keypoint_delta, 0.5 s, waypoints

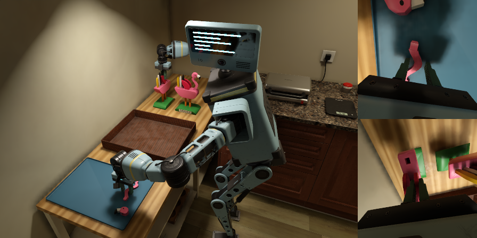R -136 783 1696, 1 100 1, 90 -1 -43, 9. L -293 992 832, -1 100 1, -92 -1 39, 39. Base. Camera 1010, -2 56 83, 100 3 0

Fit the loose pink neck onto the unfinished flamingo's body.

R500502500508501496492501504 B500500500
